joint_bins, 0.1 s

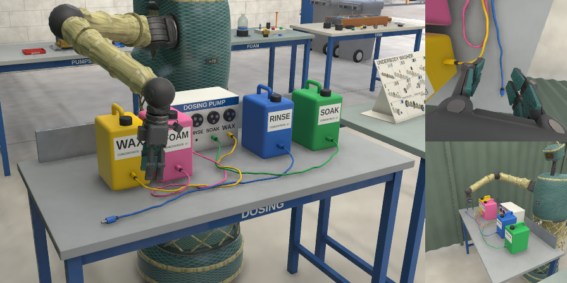R joints 115 57 48 83 101 76 -56, 791 -560 120, -4 -11 -99, 97 -24 -2, 56. Torso joints 694. Base. Camera 2029 -1114 719, -80 49 -35, 52 85 1

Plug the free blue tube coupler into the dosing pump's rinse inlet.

123 130 131 119 126 126 109 128 128 128 128 128
